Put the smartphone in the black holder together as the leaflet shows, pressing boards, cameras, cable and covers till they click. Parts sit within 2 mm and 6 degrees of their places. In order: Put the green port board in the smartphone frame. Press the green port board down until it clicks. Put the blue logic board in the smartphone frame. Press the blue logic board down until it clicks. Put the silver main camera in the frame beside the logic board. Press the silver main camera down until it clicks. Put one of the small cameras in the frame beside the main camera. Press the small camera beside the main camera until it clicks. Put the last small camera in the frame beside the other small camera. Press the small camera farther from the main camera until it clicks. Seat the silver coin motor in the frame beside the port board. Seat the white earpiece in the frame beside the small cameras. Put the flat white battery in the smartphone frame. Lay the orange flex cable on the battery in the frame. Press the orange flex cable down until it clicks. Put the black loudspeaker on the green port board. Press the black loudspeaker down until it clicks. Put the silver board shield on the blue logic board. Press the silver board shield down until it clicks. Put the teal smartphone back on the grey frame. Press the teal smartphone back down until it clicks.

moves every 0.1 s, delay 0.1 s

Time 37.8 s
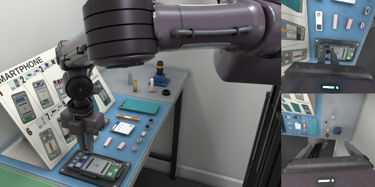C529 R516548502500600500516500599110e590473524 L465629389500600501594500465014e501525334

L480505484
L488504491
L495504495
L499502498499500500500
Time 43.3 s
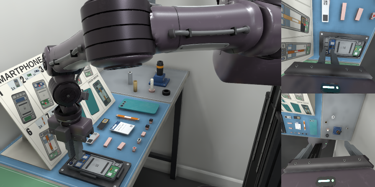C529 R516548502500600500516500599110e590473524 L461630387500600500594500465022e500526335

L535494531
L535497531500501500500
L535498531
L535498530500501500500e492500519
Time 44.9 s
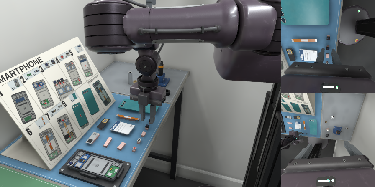C529 R516548503500600500516500599110e590472525 L512631431500600500592500460024e493533367

L501500499
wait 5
L500499498
hold
hold
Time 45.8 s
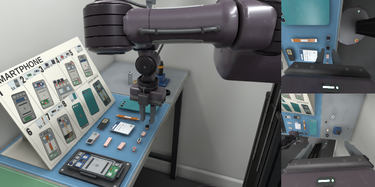C529 R516548503500600500516500599110e590472525 L512631431500600500592500460024e493533366

L501500499
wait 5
Re499505496 L501505500500497500500
L501511500500494500500
L500510499
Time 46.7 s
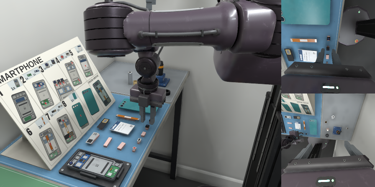C529 R516548503500600500516500599110e590473524 L512633431500600500593500463024e493534367

L500507499500498501500
L501506499
L501504499
hold
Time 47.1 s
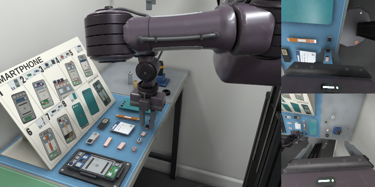C529 R516548503500600500516500599110e590474524 L512636431500600500594500466024e493537367

L501500499
L501499499500500500486
hold
hold
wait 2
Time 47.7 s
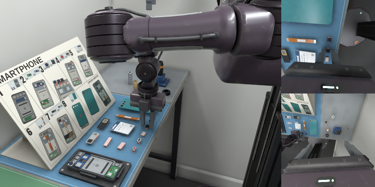C529 R516548503500600500516500599110e590474524 L512637431500600500594500466014e493537367

L501500499501500500497
hold
hold
hold
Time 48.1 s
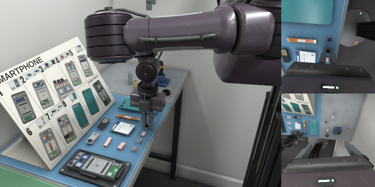C529 R516548503500600500516500599110e590474524 L512637431500600500594500466011e493537367

hold
L501497499
L500493498
L494488493
L486486487
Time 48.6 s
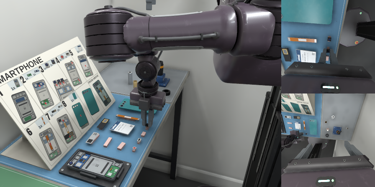C529 R516548503500600500516500599110e590474524 L511635431500600500594500466011e493537366

L477487480
L471489474
L468492471
L467495470e506489474
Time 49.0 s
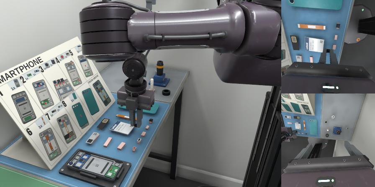C529 R516548503500600500516500599110e590474524 L500629422500600501594500466011e494532356

L467496471499501500500e506491476
L467497471e506494480
L467498470
L466498471
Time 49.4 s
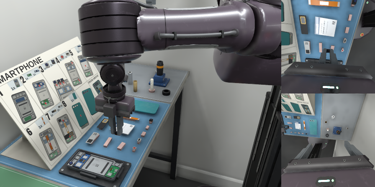C529 R516548503500600500516500599110e590473524 L485628409500600500594500465011e496529344

L467500471
L467500471
L467502471
L469503472
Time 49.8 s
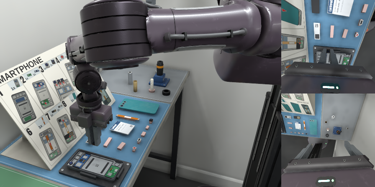C529 R516548503500600500516500599110e590473524 L469628397500600500594500465011e499527337

L475504477
L481504482
L488504489
L495504495
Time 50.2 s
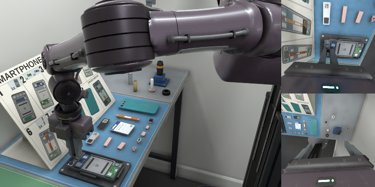C529 R516548502500600500516500599110e590473524 L458630387500600500594500465011e500528335

L499502498
hold
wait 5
L501499501
hold
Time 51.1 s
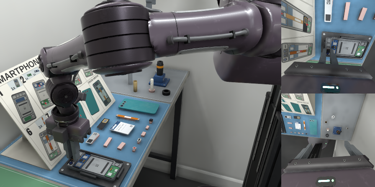C529 R516548503500600500516500599110e590473524 L457631387500600500594500465011e500529335

hold
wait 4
L501502500
L501504500
L501504500500501500500
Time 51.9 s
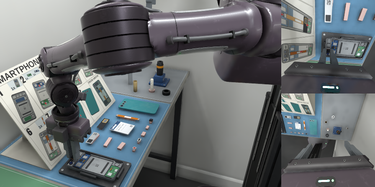C529 R516548503500600500516500599110e590473524 L457632387500600500594500465011e500529336

L501502499500501500506
L501501499
Le499498502
hold
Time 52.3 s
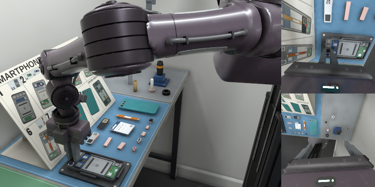C529 R516548503500600500516500599110e590473524 L457633387500600500593500464011e499530336

hold
hold
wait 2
L501498500
L501496500500500500483
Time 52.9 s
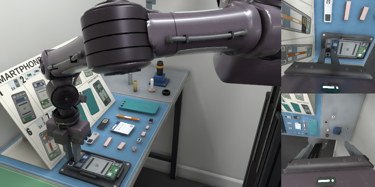C529 R516548503500600500516500599110e590474524 L457633387500600500593500464017e499529336

hold
hold
hold
hold
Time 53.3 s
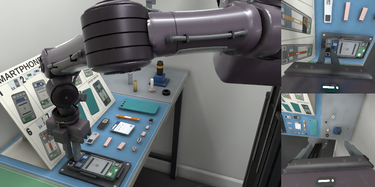C529 R516548503500600500516500599110e590474524 L457632387500600500593500464017e499529336

hold
hold
L502500501
L502502502
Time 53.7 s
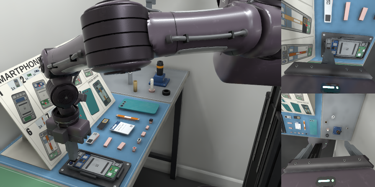C529 R516548503500600500516500599110e590474524 L457632387500600500593500464000e499529336

L502504502
L501506501
L501507500
L502508500
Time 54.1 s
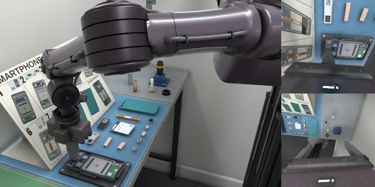C529 R516548503500600500516500599110e590474524 L458633388500600500593500464000e499529337

L502508500
hold
hold
L502502500
L503497501501500500524
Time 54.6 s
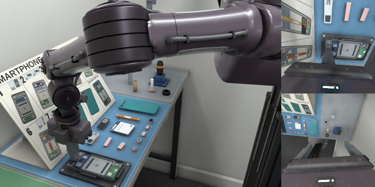C529 R516548503500600500516500599110e590474524 L458633388500600499593500464000e499530337

L509491507
L517485515
L527486524
L534490531e496496510
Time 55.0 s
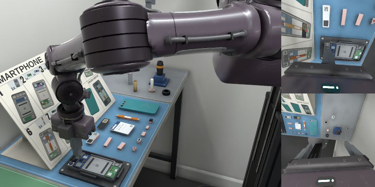C529 R516548502500600500516500599110e590474524 L461630391500600500593500464000e500528336

L537494534e494497514
L537496534500499499500e493500517
L537498534500499499500
L537499534
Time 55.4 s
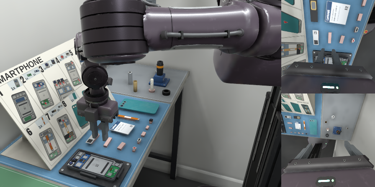C529 R516548503500600500516500599110e590474524 L477627405500600500594500465024e498527341

L537499534
L538500535
L538502534
L537502534e494505535
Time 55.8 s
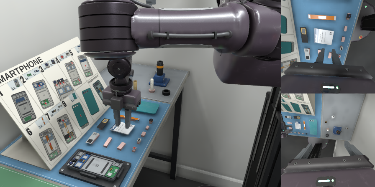C529 R516548503500600500516500599110e590474524 L493627421500600500594500465024e494530353

L536503533500499500500e496504538
L533504531e499501540
L527505525e501497535
L520504517e501498523
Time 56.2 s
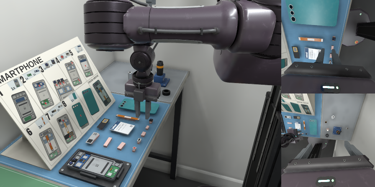C529 R516548503500600500516500599110e590473524 L509629435500600500594500466024e493531370

L513505509e501504513
L507504504e501503508
L503502501e500501503
hold
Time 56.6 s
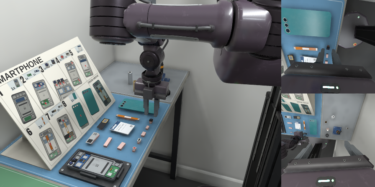C529 R516548503500600500516500599110e590474524 L515631441500600500594500466024e494531378

hold
hold
hold
hold
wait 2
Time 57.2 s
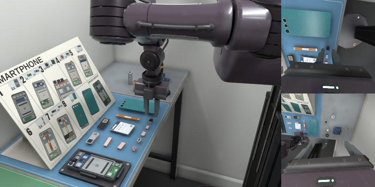C529 R516548503500600500516500599110e590473524 L515631441500600500594500466024e494532378

L500500498
hold
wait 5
L501505499500502500500
L501511499500505500500
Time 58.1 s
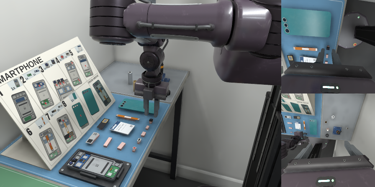C529 R516548503500600500516500599110e590473524 L515631441500600500594500466024e494532377

L500511499
L501508499
L501505499
L501503499
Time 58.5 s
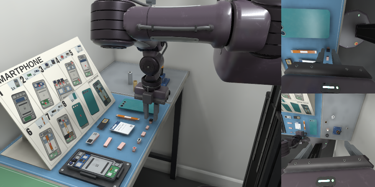C529 R516548503500600500516500599110e590473524 L515636441500600500592500462024e494534378

hold
hold
L500499499501500500486
hold
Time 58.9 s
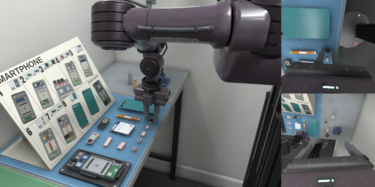C529 R516548503500600500516500599110e590473524 L515637441500600500593500462024e494535378

hold
L501500499
hold
L501500499500500500497
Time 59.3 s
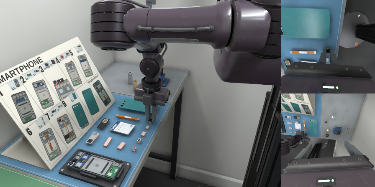C529 R516548503500600500516500599110e590473524 L515637441500600501592500462012e494535378

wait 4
L501496499
L500493498
L494489493
L487486486
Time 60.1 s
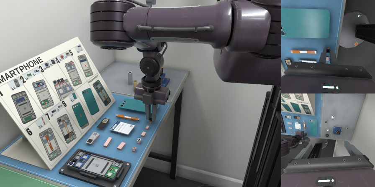C529 R516548503500600500516500599110e590473524 L515635440500600500592500462011e494534377

L477486478
L469489471
L466493467500499500500
L465495466e504489469
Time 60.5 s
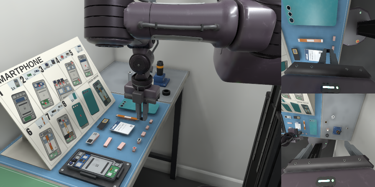C529 R516548503500600500516500599110e590473524 L505630432500600500593500462011e493529366

L465496466
L466496467
L466498467
L464499466499499501500
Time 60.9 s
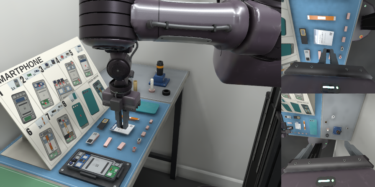C529 R516548503500600500516500599110e590474524 L489628417500600501593500463011e495525351

L465500466
L465500467500499500500
L466502467e504498489
L468503468
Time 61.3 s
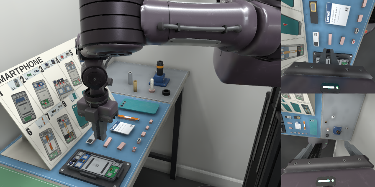C529 R516548503500600500516500599110e590474524 L473628403500600500593500464011e498524342

L474503475
L481504482
L489504489
L495504494
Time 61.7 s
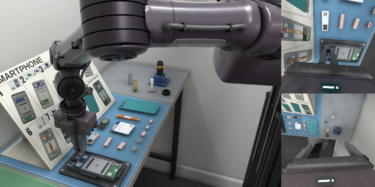C529 R516548502500600500516500599110e590474524 L460630392501600500593500464011e499524339

hold
hold
L501500500
hold
hold
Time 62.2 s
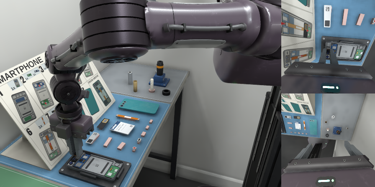C529 R516548503500600500516500599110e590474524 L459631390500600500593500464011e499525339

L501499500
hold
hold
hold
hold
L501499500
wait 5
L501502500
L502505501
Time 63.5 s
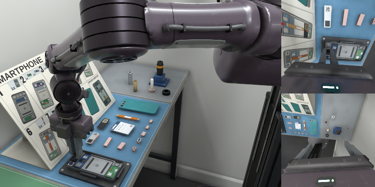C529 R516548503500600500516500599110e590474524 L459631391500600500593500464011e499525339

L502506500
L501504499500500500506
hold
hold
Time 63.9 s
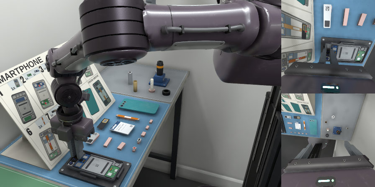C529 R516548503500600500516500599110e590474524 L459634391500600500593500464011e498526340

hold
hold
L500499500
hold
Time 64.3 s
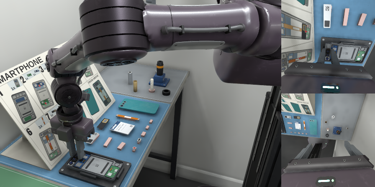C529 R516548503500600500516500599110e590474524 L459634391500600500593500464017e498526340

hold
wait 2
L501496499
L501494500500500501483
L501495500
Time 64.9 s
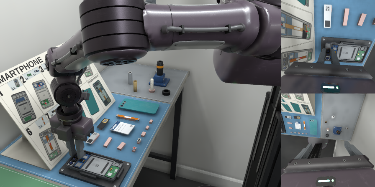C529 R516548503500600500516500599110e590474524 L459633391500600500593500464017e498526340

hold
hold
hold
hold
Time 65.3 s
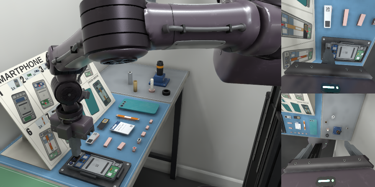C529 R516548503500600500516500599110e590474524 L459632391500600500593500464000e499526339

hold
L502501501
L502503502
L502504502
L501505500
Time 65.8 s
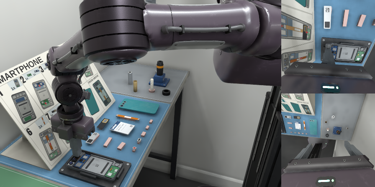C529 R516548503500600500516500599110e590474524 L459633391500600500593500464000e498526340

L501507500
L501508499
L501508499
hold
